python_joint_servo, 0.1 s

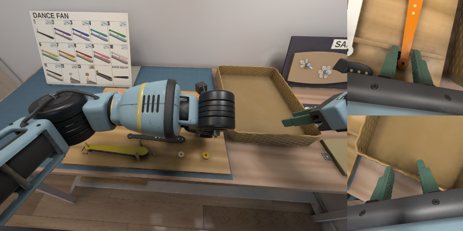R joints 6 115 20 125 -81 41 12, 489 -310 121, 42 29 -86, 56 -83 -1, 39. L joints 109 3 -85 98 -132 97 90, 513 -68 39, 49 0 -87, -1 -100 0, 24. Torso joints 336. Base. Camera 215 4 433, 65 4 -76, 6 -100 0
right.servo_j([0.111, 2.011, 0.352, 2.187, -1.419, 0.713, 0.211])
right.gripper.move(0.039)
left.servo_j([1.900, 0.055, -1.484, 1.714, -2.305, 1.692, 1.574])
left.gripper.move(0.024)
torso.move(0.336)
base.move(0.000, 0.000, 0.000)

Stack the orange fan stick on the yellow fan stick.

left.servo_j([1.895, 0.054, -1.490, 1.712, -2.311, 1.686, 1.575])
